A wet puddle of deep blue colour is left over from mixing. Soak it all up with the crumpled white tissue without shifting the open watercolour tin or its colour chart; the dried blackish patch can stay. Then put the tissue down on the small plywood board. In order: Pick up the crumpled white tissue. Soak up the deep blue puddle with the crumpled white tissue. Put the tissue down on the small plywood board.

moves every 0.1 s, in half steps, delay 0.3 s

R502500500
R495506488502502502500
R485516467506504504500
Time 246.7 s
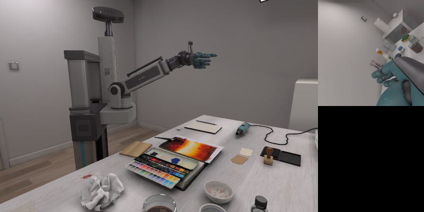C512 R567488472585501448449519416093t515490622i521603619m504605623r487605619l472601598e517496528

R472526444509508509500
R464536427513510513500
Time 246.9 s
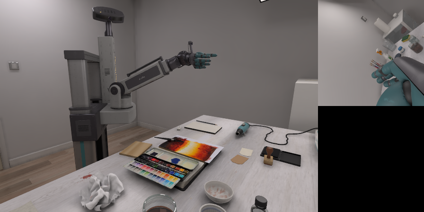C512 R567488472585501448449519416093t515490622i521603619m504605623r487605619l472601598e517496528

R456540418515512515500
R452542416517514515500
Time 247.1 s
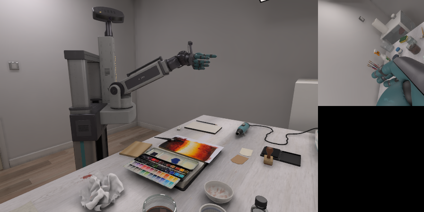C512 R564490467584504446447520418093t515490622i521603619m504605623r487605619l472601598e516496526

R450542418515514513500
R450544420515514513500
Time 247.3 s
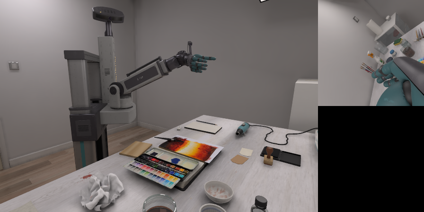C512 R560494459582511444443521421093t515490622i521603619m504605623r487605619l472601598e514496520

R448546422515514515500
R448546422517512515500
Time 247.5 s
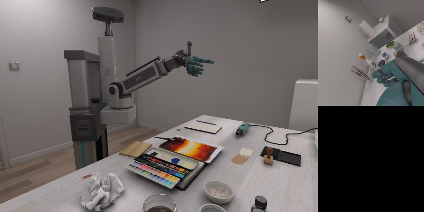C512 R554499450578519441438523425093t515490622i521603619m504605623r487605619l472602598e512497513

R446546424517512515500
R444546425515514515500
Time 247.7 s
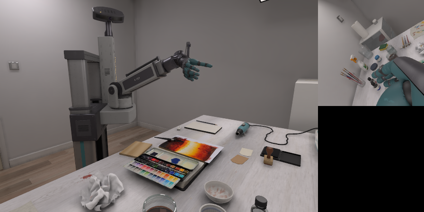C512 R548504441574525438433524429093t515490622i521603619m504605623r487605619l472602598e510497507

R444546427515514515500
R441548429515514515500
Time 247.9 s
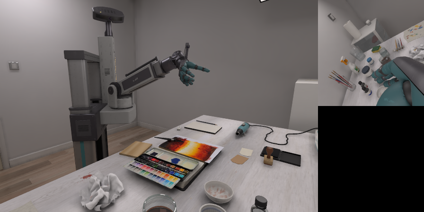C512 R542509433570533437429524434093t515490622i521603619m504605623r487605619l472602598e508498499

R439548433515514513500
R437550435515514515500
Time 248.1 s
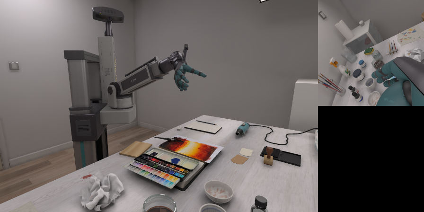C512 R536515424565540436425524438093t515490622i521603619m504605623r487605619l472602598e506499492

R437552437517512515500
R435552437515512515500
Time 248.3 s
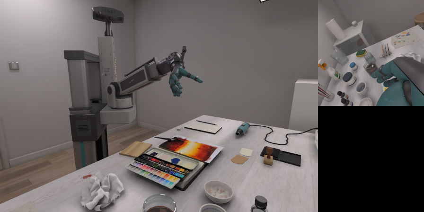C512 R529520417560547435421523443093t515490622i521603619m504605623r487605619l472602598e504501485

R432552441515514515500
R432552445515514515500
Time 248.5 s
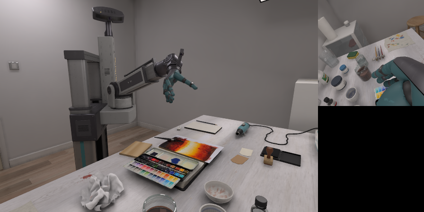C512 R522526410555554436417522448093t515490622i521603619m504605623r487605619l472602598e502503478

R430552446515514513500
R428554448515514513500
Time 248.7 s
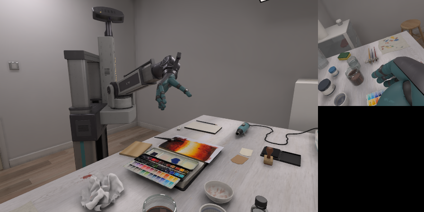C512 R515532403549560437414520453093t515490622i521603619m504605623r487605619l472602598e499505471

R428554450515512515500
R425554454515512515500
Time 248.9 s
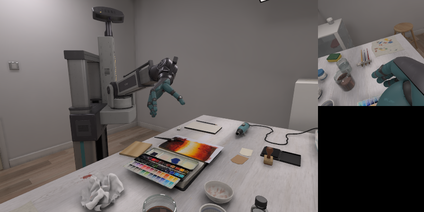C512 R507538397543566438411518458093t515490622i521603619m504605623r487605619l472602598e496507464

R423556458515514515500
R423556460515514515500
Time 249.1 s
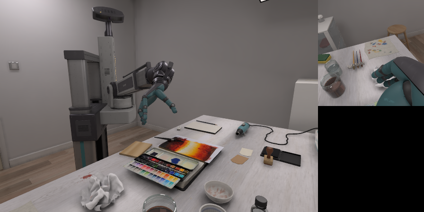C512 R499544391537571440408516463093t515490622i521603619m504605623r487605619l472602598e493510457

R423556464517514515500
R420556466517512515500
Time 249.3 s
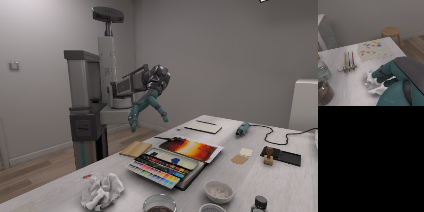C512 R490550386530576443406513468093t515490622i521603619m504605623r487605619l472602598e489514450

R420554470515512513500
R422554474513512513500
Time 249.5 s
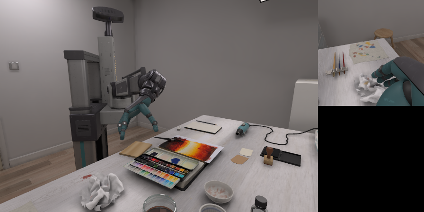C512 R481556382523581446404510473093t515490622i521603619m504605623r487605619l472602598e486517444

R437544479511510513500
R455532486509508511500
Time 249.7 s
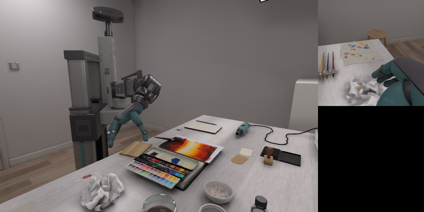C512 R472563379517585450403506478093t515490622i521603619m504605623r487605619l472602598e482521437

R474516494
R492506499
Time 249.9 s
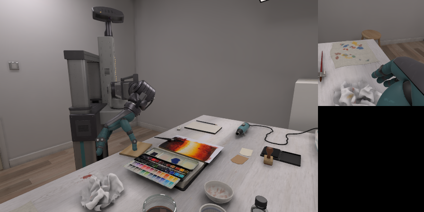C512 R464569376511588454402503482093t515490622i521603619m504605623r487605619l472602598e477526432

hold
hold
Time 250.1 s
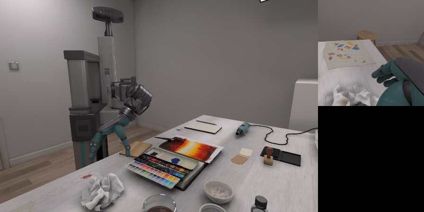C512 R460572375507590456401500485093t515490622i521603619m504605623r487605619l472602598e475529428

hold
hold
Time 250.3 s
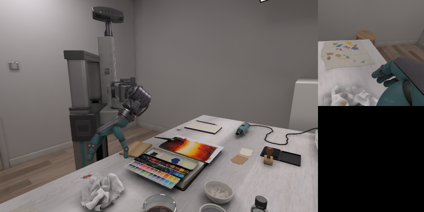C512 R459572375507590456401500485093t515490622i521603619m504605623r487605619l472602598e474530428

hold
R504496502
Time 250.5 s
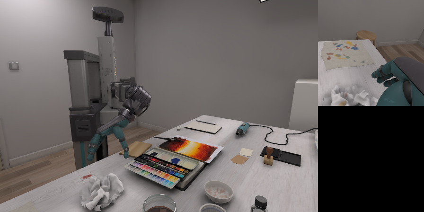C512 R459572375507590456401500485093t515490622i521603619m504605623r487605619l472602598e474530428

hold
hold
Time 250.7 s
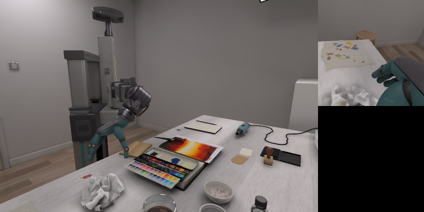C512 R459572375507590456401500485093t515490622i521603619m504605623r487605619l472602598e474530428

R500502500
R498518494500502500500t500504500i500497501m500496500r500496500l500498501
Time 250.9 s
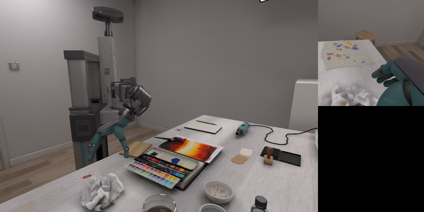C512 R459572375507590456401500485093t515490622i521603619m504605623r487605619l472602598e474529428

R495538484t500505500i500496501m500495500r500495500l500497502
R494556473500502500500m500495500
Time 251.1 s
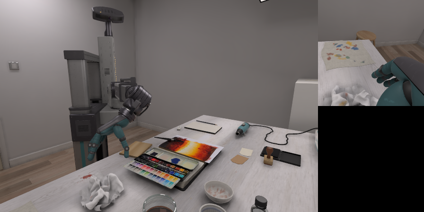C512 R459572375507590456401500485093t515490622i521603619m504605623r487605619l472602598e475529428

R495568467t500505500i500497501m500495500r500496500
R496564470500502500500t500505500i500499500m500495500r500495500l500497501
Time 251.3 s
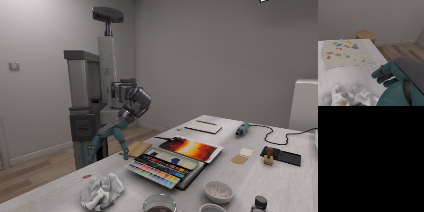C512 R459574374506590456401500486093t515492622i521602619m504603623r488603620l472601599e474531427

R500554476m500495500l500497502
R503538482t500505500i500499500m500495500r500496500
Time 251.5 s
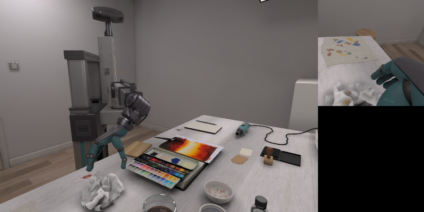C512 R458581370506590456401500486090t515495622i521600620m504600623r488600620l472599600e474536424

R503524488t500505500i500500501m500495500r500496500l500501500
R502512496i500497501m500495500r500496500l500499501
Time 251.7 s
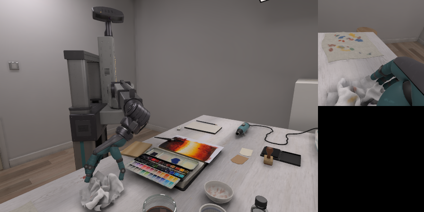C512 R458588367506590456401500487085t515498622i521599620m504597623r488597620l472597601e474542420

R502502500t500504500i500494502m500495500r500496500l500497502
Rt500503500i500499500m500495500r500496500
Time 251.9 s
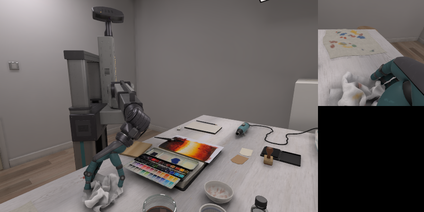C512 R458592365506590456401500487081t515500622i521598620m504594623r488595620l472596602e474546418

Rt500503500i500499500m500495500r500496500l501496502
Ri500497501m500495500r500496500l501496502
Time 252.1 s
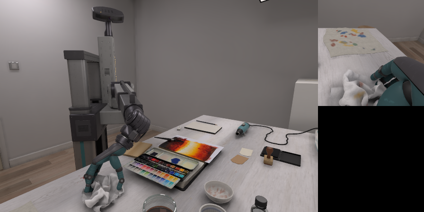C512 R458593365506590456401500487076t515503622i521597621m504591623r488593620l472596601e474547417

Rt500502500i500497501m500495500r500496500l500496502
Rt500502500m500495500r500496500l500496501
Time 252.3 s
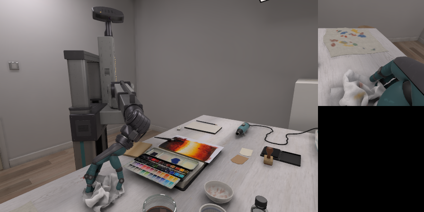C512 R458593365506590456401500487072t515505622i521595622m504588623r488590620l472593603e474547417

Rt500503500i500497501m500495500r500496500l500496501
Ri500495501m500495500r500496500l500497501
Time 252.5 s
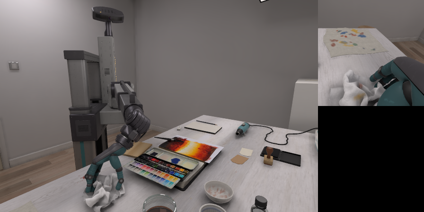C512 R458593365506590456401500487068t515506622i521594622m504585623r488588620l472591604e474547417

Rt500503500m500495500r500495500l500501500
Rt500503500i500495500m500495500r500495500l500501500
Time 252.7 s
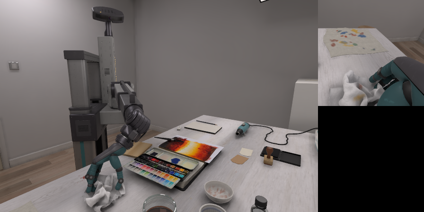C512 R458593365506590456401500487065t515508622i521593622m504582623r488586620l472588605e474547417

Rt500503500i500496500m500495500r500495500l500497501
Rt500503500i500496500m500495500r500495500
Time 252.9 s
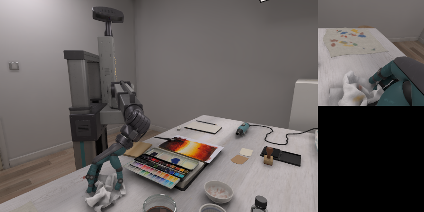C512 R458593365506590456401500487060t515509622i521589623m504579623r488583620l472586605e474547417

Rt500503500i500495500m500495500r500495500l500496501
Rt500504500i500494500m500495500r500495500l500495501
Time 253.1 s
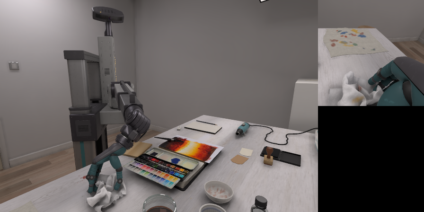C512 R458593365506590456401500487055t515511622i521586623m504576623r488580620l472588605e474547417

Rt500504500m500495500r500495500
Rt500504500i500495500m500495500r500494500l500498500
